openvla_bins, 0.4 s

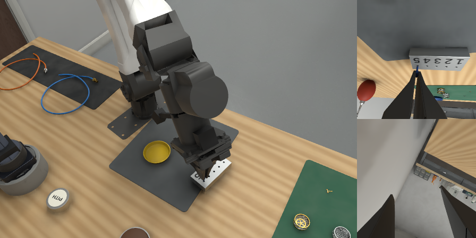R -296 353 214, 74 61 -27, 43 -12 89, 75. L 45 103 551, 33 90 29, 87 -41 26, 5. Camera 519, -8 -67 -74

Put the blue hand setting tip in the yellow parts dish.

128 128 128 128 128 128 255 110 105 126 125 116 117 9
